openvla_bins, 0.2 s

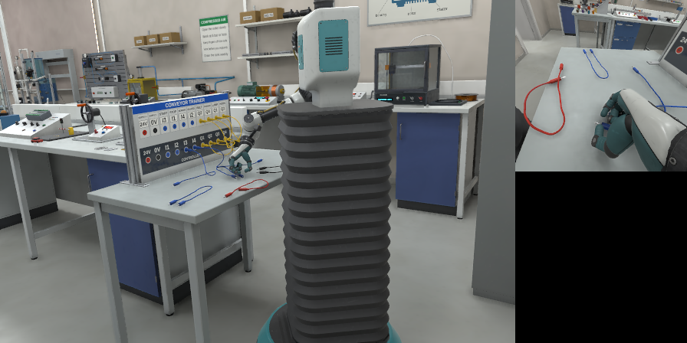R -62 12 1838, 27 94 -21, -89 16 -43, 7, tips 18 31 106, 18 63 108, 6 43 74, -10 40 66, -21 39 60. Base. Camera 1256, -6 -97 -25

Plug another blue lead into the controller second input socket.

130 138 126 128 128 128 19 128 128 128 128 128 128 128 128 128 128 128 128 128 128 128 128 128 128
